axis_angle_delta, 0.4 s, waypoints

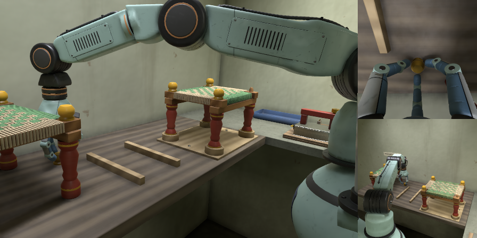R 568 371 33, 0 0 -100, 38 92 0, 37, tips 0 -25 147, 23 14 147, -23 13 147. Base. Camera -147 621 322, 69 -68 -25, -69 -72 5

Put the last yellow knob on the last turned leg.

position: 0.1 0.0 -0.6; rotation: 0.50 -0.86 0.04 0.1; gripper: 1.2; thumb: 0.0 1.2 -0.4; index: -1.4 -0.8 -0.5; middle: 1.5 -0.8 -0.5
